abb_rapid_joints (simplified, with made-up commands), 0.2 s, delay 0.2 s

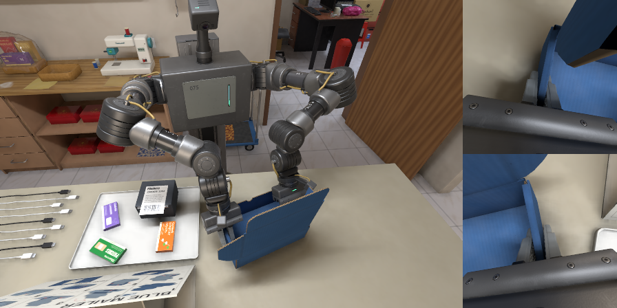R joints 108 8 -120 88 -55 -9 -17, 659 -72 873, 48 7 -87, 14 -99 0, 15. L joints 108 18 -116 100 -66 -17 -1, 626 166 874, 49 7 -87, 14 -99 0, 9. Torso joints 630. Base. Camera 969 -145 1544, -71 20 -68, 27 96 -1
T_ROB_R: MoveAbsJ [107.9,8.0,-119.7,88.0,-54.7,-9.0,-17.4], v10, fine, tool0;
T_ROB_R: g_MoveTo 15.1;
T_ROB_L: MoveAbsJ [107.7,18.2,-116.5,100.5,-66.1,-16.7,-1.2], v10, fine, tool0;
T_ROB_L: g_MoveTo 9.1;
Set_torso [629.8];
Set_base [0.0,0.0,0.0];

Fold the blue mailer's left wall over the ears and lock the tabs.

T_ROB_R: MoveAbsJ [107.8,8.0,-119.8,87.9,-54.7,-8.9,-17.6], v10, fine, tool0;
T_ROB_L: MoveAbsJ [105.1,18.0,-117.3,99.3,-64.7,-18.0,-2.0], v80, fine, tool0;
T_ROB_L: g_MoveTo 8.6;
